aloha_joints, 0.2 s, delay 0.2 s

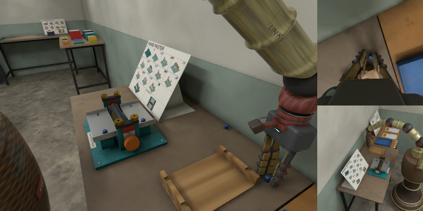R joints 13 58 22 49 0 50 1, 781 -178 26, 1 0 -100, -25 -97 0, 28. Torso joints 272. Base. Camera 388 -384 433, 30 82 -49, 93 -36 -3
[0.233, 1.012, 0.391, 0.854, -0.002, 0.871, 0.020, 0.21, 0.272, 0.000, 0.000, 0.000]

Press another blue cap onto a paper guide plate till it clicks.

[0.233, 1.012, 0.391, 0.854, -0.002, 0.871, 0.020, 0.06, 0.272, 0.000, 0.000, 0.000]
